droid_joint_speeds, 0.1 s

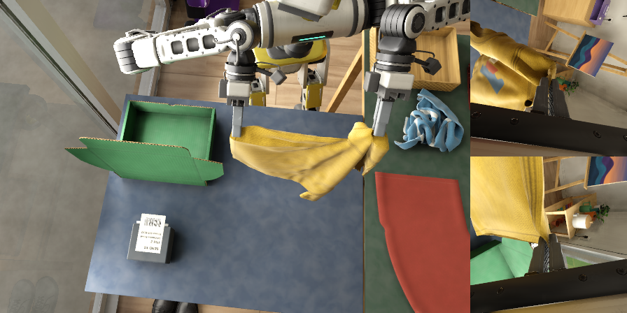R joints 135 61 -82 126 86 -104 -16, 394 -261 435, 74 -19 -65, 62 -17 76, 4. L joints 144 23 -96 92 -83 75 -32, 469 22 516, 76 -20 -62, 60 -16 79, 4. Torso joints 380. Base. Camera 694 -311 1220, -29 4 -96, 16 99 0

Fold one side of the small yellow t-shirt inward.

[0.14, -0.06, -0.25, -0.13, -0.01, 0.17, -0.08, 0.99, -0.04, -0.04, -0.03, -0.12, -0.02, 0.00, -0.06, 0.99, -0.007, -0.023, 0.000, -0.06]
